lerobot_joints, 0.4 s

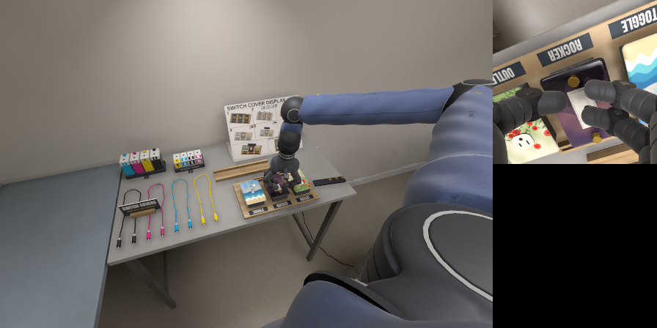R joints 81 76 -95 122 -79 -10 85, 548 -488 950, 2 0 -100, 64 77 1, 15, tips 0 -19 159, 15 18 160, -15 18 160. Torso joints 817. Base. Head -32 43. Camera 125 -53 1638, 62 -38 -69, -53 -85 0
{"j1.pos": 80.8, "j2.pos": 76.4, "j3.pos": -94.6, "j4.pos": 122.2, "j5.pos": -78.9, "j6.pos": -10.1, "j7.pos": 84.5, "grip.pos": 10, "thumb_x.pos": 0.0, "thumb_y.pos": -19.4, "thumb_z.pos": 158.5, "index_x.pos": 15.2, "index_y.pos": 18.4, "index_z.pos": 160.1, "middle_x.pos": -15.2, "middle_y.pos": 18.1, "middle_z.pos": 160.2, "t1.pos": 816.9, "forward.pos": 0.0, "left.pos": 0.0, "turn_left.pos": 0.0, "pan.pos": -31.9, "tilt.pos": 43.0}

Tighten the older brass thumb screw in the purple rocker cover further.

{"j1.pos": 79.8, "j2.pos": 76.2, "j3.pos": -94.9, "j4.pos": 121.6, "j5.pos": -78.1, "j6.pos": -10.0, "j7.pos": 81.1, "grip.pos": 10, "thumb_x.pos": 0.0, "thumb_y.pos": -19.2, "thumb_z.pos": 158.5, "index_x.pos": 15.2, "index_y.pos": 18.0, "index_z.pos": 160.1, "middle_x.pos": -15.2, "middle_y.pos": 17.9, "middle_z.pos": 160.2, "t1.pos": 816.9, "forward.pos": 0.0, "left.pos": 0.0, "turn_left.pos": 0.0, "pan.pos": -31.9, "tilt.pos": 43.0}
